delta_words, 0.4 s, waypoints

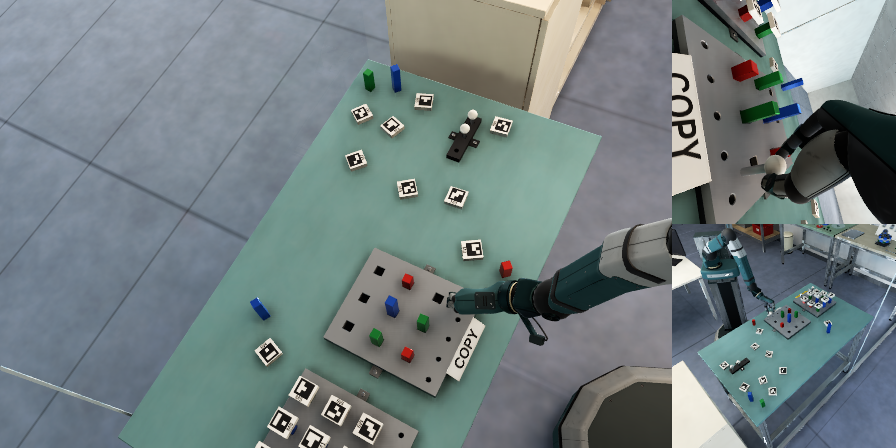R 85 1239 434, -24 87 42, -97 -23 -8, 12, tips 15 27 124, 15 62 126, 7 45 62. Base. Camera 1322, -13 88 45, 99 15 0

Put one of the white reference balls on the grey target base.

R left 3 down 1 near 26 ccw 2 close 12t500509498i501491497m500500500
